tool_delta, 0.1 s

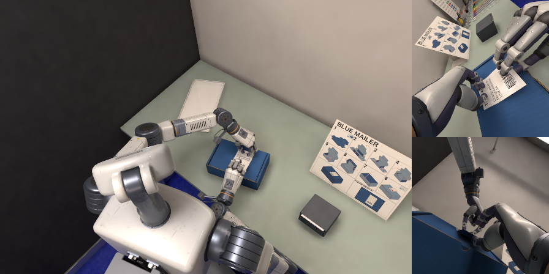R -13 1233 715, 39 41 82, 18 -91 37, 28, tips 15 21 124, 24 64 125, 6 64 125, -10 41 64, -21 39 56. L 28 1260 797, 1 100 0, -90 1 43, 14, tips 18 -35 122, 23 -63 124, 6 -64 123, -10 -41 59, -22 -41 54. Base. Camera 1352, -10 81 58, 99 12 0

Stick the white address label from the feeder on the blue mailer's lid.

R501497492501500500497t499504500i500500500m500499500r500500502l500500502 L500503510499500500513t498508502i501495502m500497501r500500502l501501502 B500500500
